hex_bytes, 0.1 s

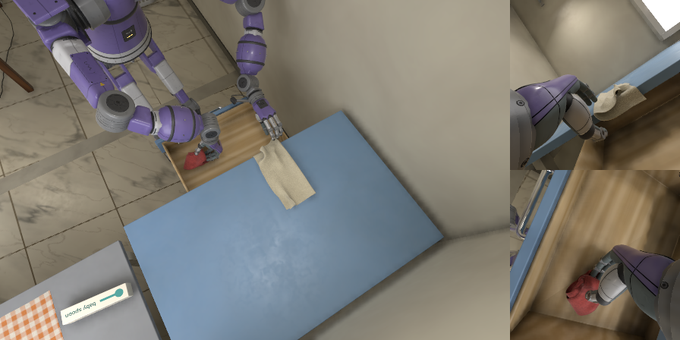R -208 1066 488, -65 73 -21, 70 68 22, 31, tips 15 24 124, 21 70 125, 4 70 125, -13 68 122. L 69 995 538, 34 71 -62, -34 71 62, 60, tips 15 -10 124, 21 -84 125, 4 -84 125, -13 -84 121. Base. Camera 1785, 1 93 36, 100 -1 0

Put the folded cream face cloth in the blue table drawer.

8027FD7EF800800800A9D800800800800800800800800800800800800800800800800800800618800800800800800800800800800800800800800800800
